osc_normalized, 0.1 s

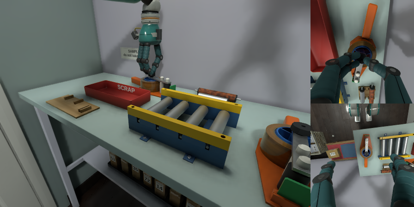R 406 -33 268, 0 0 -100, 0 100 0, 126, tips 0 -75 146, 12 74 147, -12 74 147. L 580 393 74, 0 -1 -100, 100 -4 0, 7, tips 0 12 142, 12 -12 145, -12 -13 145. Base. Camera 164 56 190, 72 55 -42, 61 -79 0

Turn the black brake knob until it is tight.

[0.000, 0.000, 0.000, 0.000, 0.000, 0.000, -1.00, 0.000, 0.000, 0.000, 0.000, 0.000, 0.000, 0.000, 0.000, 0.000, 0.000, -0.002, 0.000, 0.002, -0.006, -0.331, 1.00, 0.000, 0.000, 0.000, 0.000, 0.000, 0.000, 0.000, 0.000, 0.000, 0.000, 0.000, 0.000]
